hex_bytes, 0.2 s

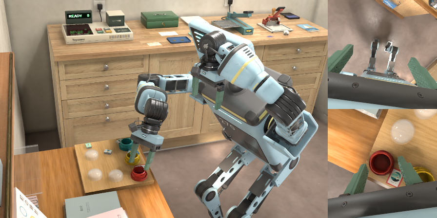R -49 862 1109, -25 90 -36, -81 0 58, 60. L 179 626 1187, 0 100 0, -59 0 81, 110. Camera 934, 2 49 87, 100 -5 0

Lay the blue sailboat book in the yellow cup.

77F90A75288775C6EFB65800800800800800800000
